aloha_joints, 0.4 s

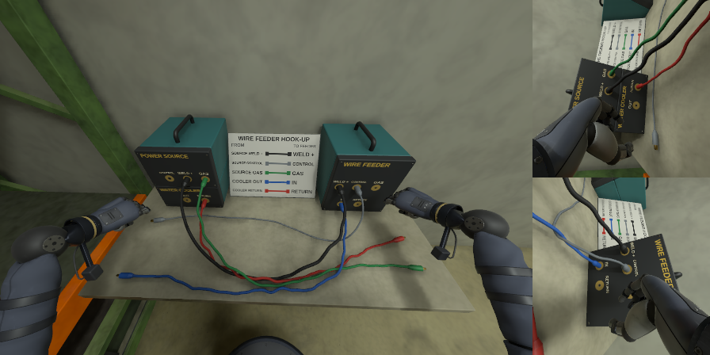R joints -4 43 22 106 69 -57 -68, 527 -450 144, 57 -24 -78, 61 77 21, 21, tips 16 22 124, 15 72 125, 7 43 74, -10 40 66, -21 39 59. L joints -9 32 30 122 58 -67 -61, 474 414 157, 54 27 -79, -66 73 -20, 23, tips 15 -20 124, 15 -73 126, 6 -43 74, -10 -41 66, -22 -39 59. Torso joints 718. Base. Head 0 42. Camera 134 0 636, 74 0 -67, 0 -100 0
[-0.162, 0.551, 0.527, 2.132, 1.017, -1.174, -1.060, 0.24, 0.015, -0.020, 0.124, 0.015, -0.073, 0.126, 0.006, -0.043, 0.074, -0.010, -0.041, 0.066, -0.022, -0.039, 0.059, -0.076, 0.749, 0.380, 1.851, 1.200, -0.988, -1.183, 0.22, 0.016, 0.022, 0.124, 0.015, 0.072, 0.125, 0.007, 0.043, 0.074, -0.010, 0.040, 0.066, -0.021, 0.039, 0.059, 0.718, 0.000, 0.000, 0.000, 0.001, 0.733]

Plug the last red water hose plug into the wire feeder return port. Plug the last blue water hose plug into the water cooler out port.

[-0.277, 0.390, 0.526, 2.285, 0.598, -1.168, -0.860, 0.24, 0.015, -0.020, 0.125, 0.016, -0.073, 0.126, 0.006, -0.043, 0.073, -0.010, -0.041, 0.066, -0.021, -0.039, 0.059, -0.136, 0.682, 0.389, 1.935, 0.845, -0.974, -0.934, 0.22, 0.016, 0.021, 0.124, 0.015, 0.072, 0.126, 0.007, 0.044, 0.073, -0.010, 0.040, 0.066, -0.021, 0.040, 0.059, 0.718, 0.000, 0.000, 0.000, 0.001, 0.732]
